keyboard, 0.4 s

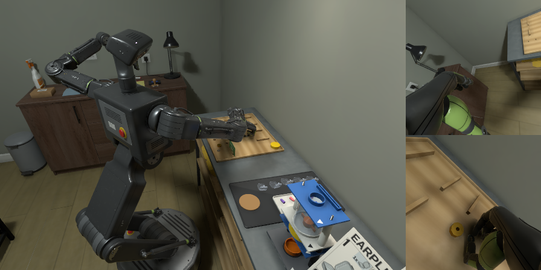R 257 813 1209, 0 100 -1, 94 0 35, 6, tips 17 29 107, 19 56 108, 6 44 68, -10 40 60, -21 39 54. L -458 431 1397, 0 100 0, -67 0 -74, 96, tips 15 12 123, 21 -106 124, 4 -106 125, -13 -107 122, -28 -104 102. Base. Camera 815, -1 55 84, 100 3 0

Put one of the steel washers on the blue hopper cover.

R> r13 s1 x2 thumb -1 -2 0 index 0 1 1 middle 0 1 -2 ring 0 1 0
